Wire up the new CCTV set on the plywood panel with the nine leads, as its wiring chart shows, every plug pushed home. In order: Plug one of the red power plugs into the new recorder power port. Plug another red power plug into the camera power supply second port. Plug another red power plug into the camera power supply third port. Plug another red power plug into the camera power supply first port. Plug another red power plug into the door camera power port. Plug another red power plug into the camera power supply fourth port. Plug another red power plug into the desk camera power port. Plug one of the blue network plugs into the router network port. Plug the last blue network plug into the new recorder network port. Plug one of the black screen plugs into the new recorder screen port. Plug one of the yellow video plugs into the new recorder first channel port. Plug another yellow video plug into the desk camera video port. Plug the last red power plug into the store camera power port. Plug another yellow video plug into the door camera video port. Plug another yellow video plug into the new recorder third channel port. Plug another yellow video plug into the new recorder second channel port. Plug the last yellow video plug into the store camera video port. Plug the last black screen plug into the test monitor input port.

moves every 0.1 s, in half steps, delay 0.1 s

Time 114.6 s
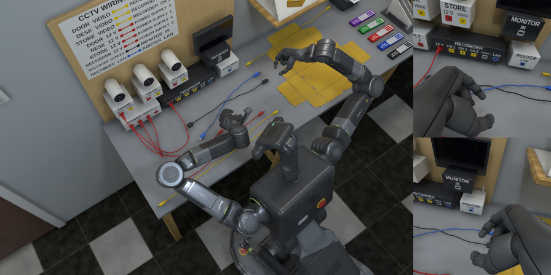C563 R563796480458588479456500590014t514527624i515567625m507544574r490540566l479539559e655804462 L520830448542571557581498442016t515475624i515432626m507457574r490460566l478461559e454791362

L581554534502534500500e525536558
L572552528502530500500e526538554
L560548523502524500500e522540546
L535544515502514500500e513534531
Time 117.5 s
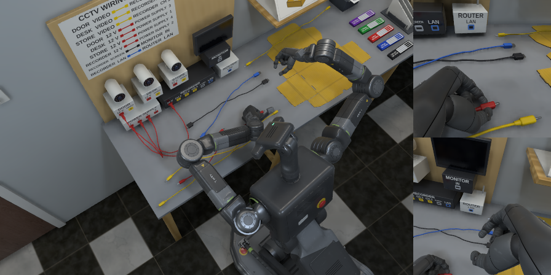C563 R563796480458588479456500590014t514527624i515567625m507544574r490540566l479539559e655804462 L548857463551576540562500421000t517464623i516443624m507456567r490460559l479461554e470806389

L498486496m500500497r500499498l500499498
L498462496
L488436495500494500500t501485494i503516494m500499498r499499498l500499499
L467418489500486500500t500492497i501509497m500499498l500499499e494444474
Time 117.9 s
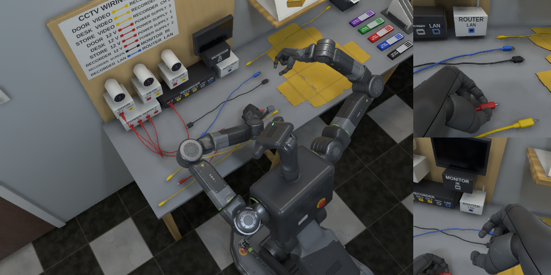C563 R563796481458588479456501590014t514527624i515567625m507544574r490540566l479539559e655804462 L547852463550577540562500421000t516464623i516443624m507456564r490459557l479460552e470805388

L447414484502478500500t500494498i501507498r500499499e483444463
L432418479502474500500r500499499l500499500e483450459
L422428478502468500500t500492498l500499500e476458456
L416434477502466500500t501490497i502511496e478462456
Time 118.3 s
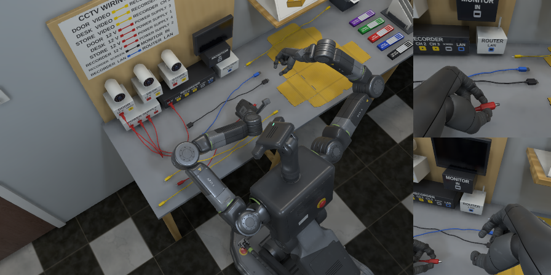C563 R563796480458588479456500590014t514527624i515567625m507544574r490540566l479539559e655804462 L535835461543576548574501433001t516465623i516442624m507455562r490458556l478459551e467794381

L414448475502464500500t501487496i502513495e478470456
L414460473502462500500t502485495i503515494e481472457
L413476471502462500500t502483493i503517493e483482463
L411486471502462500500t502481492i503519491e481490465
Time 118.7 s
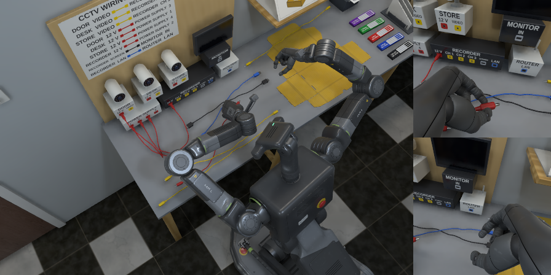C563 R563796480458588479456501590014t514527624i515567625m507544574r490540566l479539559e655804462 L517826456529575559589501455000t516464623i516442624m507455562r490457556l478458551e462787371

L411496471502462500500
L412498473502462500500t501484494i503517493
L414498473502462502500t502481493i504519492
L412498473502462502500t502483494i503517494
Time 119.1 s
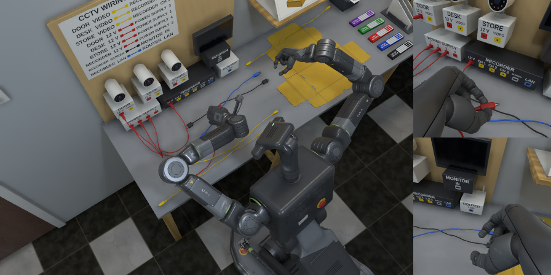C563 R563796480458588479456500590014t514527624i515567625m507544574r490540566l479539559e655804462 L498825451512574566598501480000t516464623i516443624m507455562r490457556l478458551e458786364

L411498471502462500500t502486495i501515494
L412500473504462500500t502493498i497509497r500499500
L412506475504462500500t502492498
L412516477502462500500t502493498i501508497
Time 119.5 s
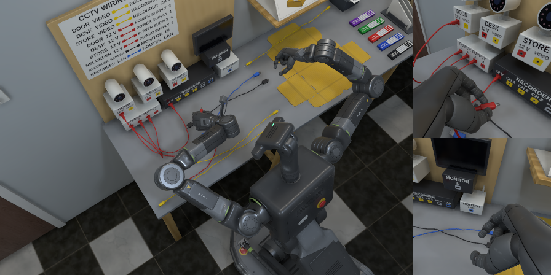C563 R563796480458588479456500590014t514527624i515567625m507544574r490540566l479539559e655804462 L478825446494572569600502508001t516465623i516442625m507455562r490457556l478458551e454787358

L412528479502462500500
L410542483502462500500t501492497
L413554485502464500500
L415564489502468500500e490530505
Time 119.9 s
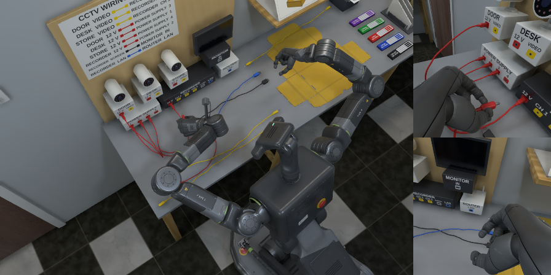C563 R563796480458588479456500590014t514527624i515567625m507544574r490540566l479539559e655804462 L459832442476572565594501534001t517465623i516442625m507455562r490457556l478458551e451791356

L419566496502470502500e493534513
L422562508502474502500
L434550523502482500500t500489497i502510497
L447534540t500487496i502512496
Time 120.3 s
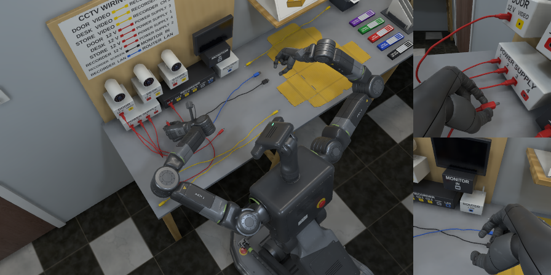C563 R563796480458588479456500590014t514527624i515567625m507544574r490540566l479539559e655804462 L441846443463571560585501552001t517465623i516443625m507455562r490457556l478458551e449798358

L462516547500498500500t500485495i502515494
L471506542t501483494i503518493
L482500528t502481492i504520491
L491498511t501483494i503517493
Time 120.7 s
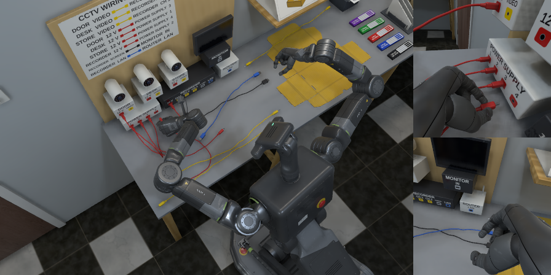C563 R563796481458588479456500590014t514527624i515567625m507544574r490540566l479539559e655804462 L433850452462571559584500554000t517464623i516443625m507455562r490457556l478458551e451803364

Lt500490497i500511496
Lt500493498i499508497
hold
L500498500
